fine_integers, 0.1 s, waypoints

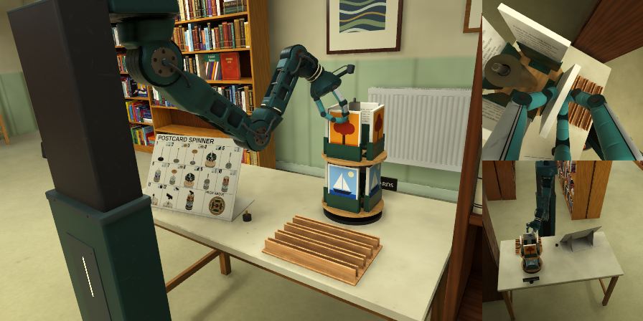R 588 -221 1077, 6 -51 -86, -100 0 -7, 5, tips 0 -17 153, 6 4 150, -7 4 149. Base. Camera -429 -679 1333, 71 62 -32, 64 -77 -8
58811,-22092,107684,19226,-19646,5938,523,0,-1727,15305,650,375,15041,-690,398,14908,0,0,0

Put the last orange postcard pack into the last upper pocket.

58817,-22098,107474,19222,-19641,5948,0,0,-4,14456,-646,-423,14132,311,-402,14207,-7,1,5
